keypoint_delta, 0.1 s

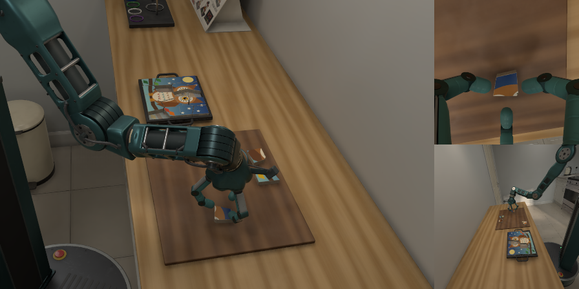R 72 768 722, 0 100 0, -52 0 -86, 47, tips 0 -32 137, 27 16 136, -27 16 136. Base. Camera 809, 4 63 78, 100 -7 0

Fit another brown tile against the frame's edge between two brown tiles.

R499506501504500503499500496t500500500i500500500m500500500 B500500500
